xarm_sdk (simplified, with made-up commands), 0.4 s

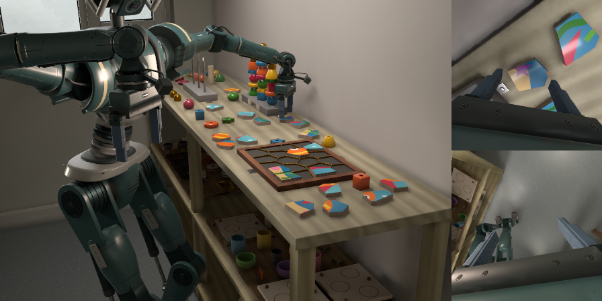R 357 -394 260, 0 0 -100, 0 -100 0, 110. L 267 717 35, 0 0 -100, 1 -100 0, 86. Base. Camera 962 -1209 597, -42 84 -33, 90 44 -3
right.set_servo_cartesian([357.2, -393.7, 260.0, -180.0, 0.0, -0.1])
right.set_gripper_position(850)
left.set_servo_cartesian([266.6, 717.0, 34.6, 179.8, -0.2, 0.6])
left.set_gripper_position(663)
base.move(0.0, 0.0, 0.0)

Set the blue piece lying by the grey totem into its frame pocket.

left.set_servo_cartesian([266.5, 716.8, 22.1, 179.8, -0.2, 0.6])
base.move(-0.1, 0.1, 0.0)
